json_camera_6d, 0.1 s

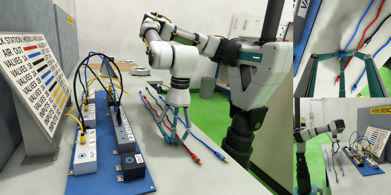R 94 155 586, -6 93 35, 96 -4 27, 20, tips 0 -16 200, 15 8 200, -14 9 199. Base. Camera 354, 6 -94 -35
{"arm": {"position": [0.094, 0.155, 0.586], "rotation": [-0.267, -0.353, 0.897, 0.962, -0.043, 0.270], "gripper": 0.020, "thumb": [0.000, -0.016, 0.200], "index": [0.015, 0.008, 0.200], "middle": [-0.014, 0.009, 0.199]}, "base": [0.000, 0.000, 0.000]}

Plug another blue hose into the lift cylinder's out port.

{"arm": {"position": [0.094, 0.157, 0.587], "rotation": [-0.268, -0.354, 0.896, 0.962, -0.046, 0.269], "gripper": 0.016, "thumb": [0.000, -0.015, 0.200], "index": [0.013, 0.008, 0.199], "middle": [-0.011, 0.007, 0.199]}, "base": [0.000, 0.000, 0.000]}
